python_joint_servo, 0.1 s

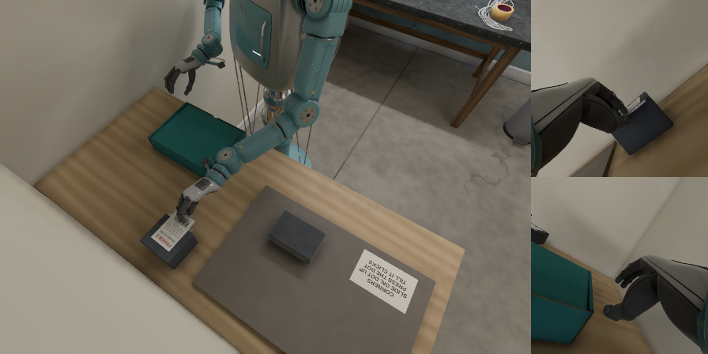R joints -3 38 -51 120 -56 -48 92, 381 -130 125, 60 20 -77, 79 0 61, 50, tips 15 14 124, 21 79 126, 4 79 125. L joints 19 13 -15 63 -82 -25 103, 616 328 83, 68 22 -70, -67 -21 -71, 2, tips 15 -39 124, 21 -56 125, 4 -57 125. Torso joints 467. Base. Camera 631 785 922, -30 -43 -85, -80 59 -1
right.servo_j([-0.058, 0.672, -0.890, 2.101, -0.971, -0.842, 1.605])
right.gripper.move(0.050)
right.move_thumb(0.015, 0.014, 0.124)
right.move_index(0.021, 0.079, 0.126)
right.move_middle(0.004, 0.079, 0.125)
left.servo_j([0.329, 0.234, -0.263, 1.105, -1.427, -0.435, 1.804])
left.gripper.move(0.002)
left.move_thumb(0.015, -0.039, 0.124)
left.move_index(0.021, -0.056, 0.125)
left.move_middle(0.004, -0.057, 0.125)
torso.move(0.467)
base.move(0.000, 0.000, 0.000)

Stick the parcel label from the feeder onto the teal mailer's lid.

right.gripper.move(0.049)
right.move_thumb(0.015, 0.015, 0.124)
right.move_index(0.021, 0.079, 0.125)
left.servo_j([0.322, 0.231, -0.242, 1.143, -1.355, -0.425, 1.714])
left.gripper.move(0.000)
left.move_thumb(0.016, -0.043, 0.122)
left.move_index(0.021, -0.052, 0.123)
left.move_middle(0.004, -0.055, 0.124)
